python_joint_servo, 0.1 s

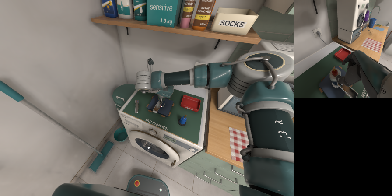R joints 103 11 -109 101 -116 106 2, 567 -1 198, 56 7 -83, 12 -99 0, 25, tips 15 19 125, 15 75 125, 6 43 74, -10 40 66, -22 40 59. Torso joints 744. Base. Head 12 48. Camera 131 14 603, 65 13 -75, 20 -98 0
arm.servo_j([1.790, 0.198, -1.908, 1.766, -2.022, 1.847, 0.038])
arm.gripper.move(0.025)
arm.move_thumb(0.015, 0.019, 0.125)
arm.move_index(0.015, 0.075, 0.125)
arm.move_middle(0.006, 0.043, 0.074)
arm.move_ring(-0.010, 0.040, 0.066)
arm.move_little(-0.022, 0.040, 0.059)
torso.move(0.744)
base.move(0.000, 0.000, 0.000)
head.move(0.202, 0.841)

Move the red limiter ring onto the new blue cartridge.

arm.servo_j([1.772, 0.188, -1.921, 1.734, -2.041, 1.827, 0.028])
arm.move_index(0.015, 0.074, 0.125)
arm.move_middle(0.006, 0.043, 0.075)
arm.move_ring(-0.010, 0.040, 0.065)
